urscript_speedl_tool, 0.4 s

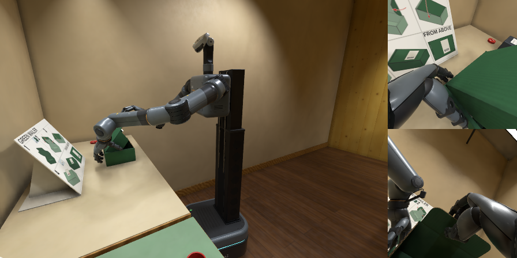R -402 200 1015, -75 50 -43, -43 -87 -25, 27, tips 17 25 124, 26 69 125, 6 69 124, -15 69 121. L -460 365 904, 25 74 62, 94 -35 4, 96, tips 17 11 122, 29 -104 124, 6 -105 125, -18 -105 121. Base. Camera 440, 0 25 97, 100 1 0

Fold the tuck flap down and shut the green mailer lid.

speedl(in_tool([-0.001, -0.001, 0.002, 0.00, 0.00, 0.00]), a=5) # right
rq_move(186) # right
set_thumb([-0.001, -0.001, 0.000]) # right
set_index([0.000, -0.005, -0.001]) # right
set_middle([0.000, -0.004, -0.001]) # right
set_ring([0.000, 0.000, 0.000]) # right
speedl(in_tool([0.004, 0.015, 0.013, 0.00, 0.00, 0.00]), a=5) # left
rq_move(0) # left
set_thumb([0.000, 0.000, 0.000]) # left
set_index([0.000, 0.000, 0.000]) # left
set_middle([0.000, 0.000, 0.000]) # left
set_ring([0.000, 0.000, 0.000]) # left
set_base([0.000, 0.000, 0.000])
